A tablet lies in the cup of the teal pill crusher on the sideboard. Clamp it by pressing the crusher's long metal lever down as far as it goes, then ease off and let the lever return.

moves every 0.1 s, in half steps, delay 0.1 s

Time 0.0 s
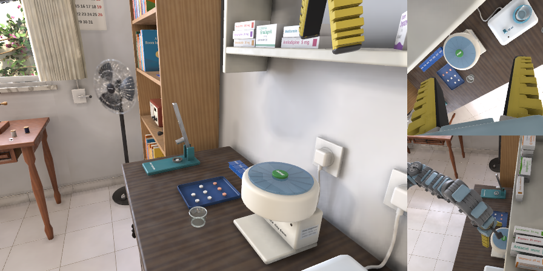C520 R540497348517597515498516401092e477448351

hold
R493504501494500503500
R482510504484500504500
R466516508473500507500
R453518512462502509500
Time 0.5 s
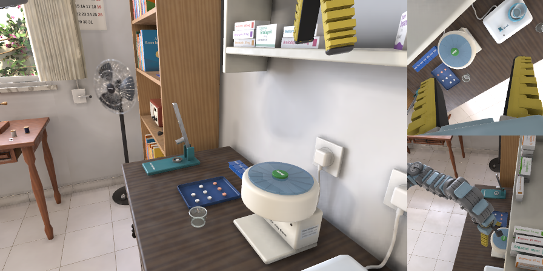C520 R537498348514599507498508400092e476450354

R446514522453498509500
R444506529449494508500
R444498538449492505500
R446494547449490502500
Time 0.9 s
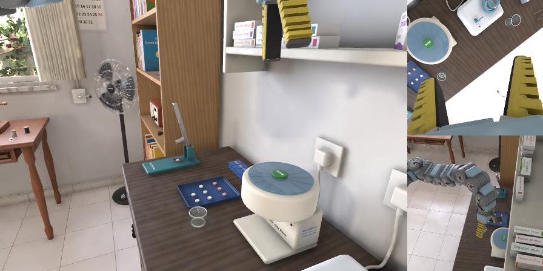C520 R526501353509596474501474403092e468453374

R447494563450484501500
R447498580452478499500
R451508593458472497500
R456518598465468495500e417562584
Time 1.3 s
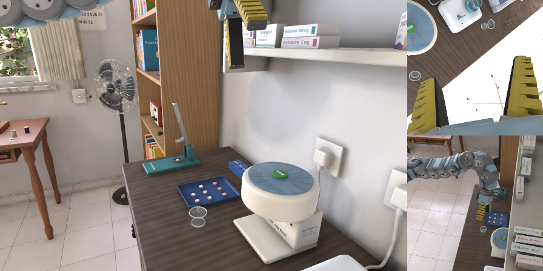C520 R514500368516582445513443419092e453463397

R465528599473468495500e416548565
R472540600483466497500e427550549
R479550596489462500500e436548535
R488556593494460500500
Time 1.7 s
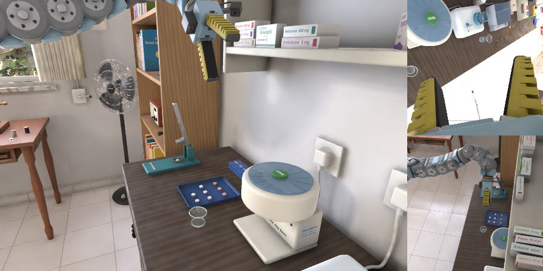C520 R507507390533570437530429436092e435476412

R493556588499460501500
R498552572501462504500
R501546566504464504500e473524498
R501538558504468504500e490544484
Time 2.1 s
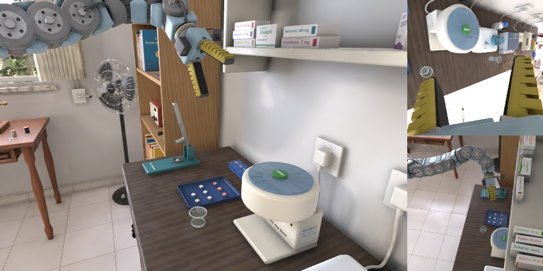C520 R505519408548570447548429449092e425483416

R501532550503468506500e502550473
R502528545503468506500e510546468
R501530544503470506500e512538472
R499530545500468506500e515540469
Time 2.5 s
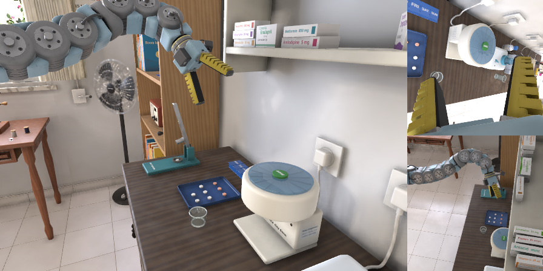C520 R505526419557572461561431461092e424493412

R494530548498462507500e520540461
R492530549498456507500e525536454
R485530554497450508500e526532449
R477530556493442510500e529530444
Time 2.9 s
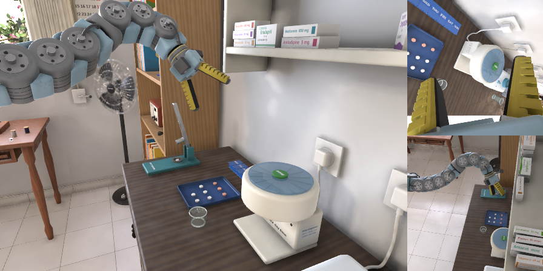C520 R504533429562575477573434483092e428502404

R467528552489436508500
R461524543484436507500
R456522535482436507500
R453518529482438504500
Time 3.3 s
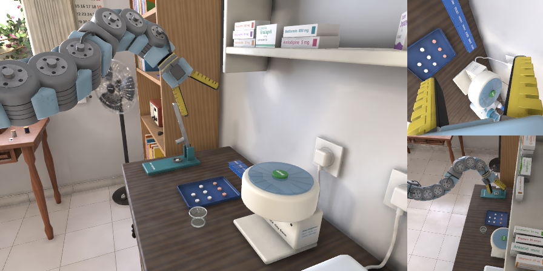C520 R496539440564577499574438526092e433508393

R449518522479438501500
R445512518476436501500
R445508515475436500500
R443508511473434495500
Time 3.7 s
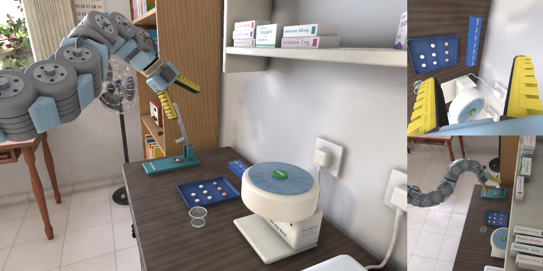C520 R484542445561578515552447567092e436510383

R442508509472434494500
R443504508472434494500
R445502509470434493500e502522493
R448502509470436493500e497524500
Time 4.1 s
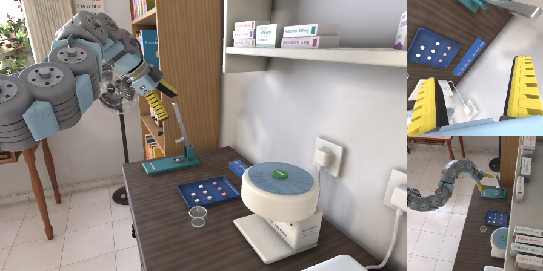C520 R471544447554580526509463593092e437511377

R449502511470436493500e497508500
R450504512470434493500e497504503
R449508514472434494500
R449510519473436495500
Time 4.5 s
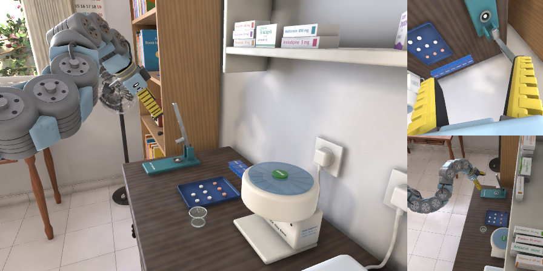C520 R459545449545583533460486591092e436515377

R455510516477446497500
R463510514483458500500
R477508508490474501500
R491502503496490501500
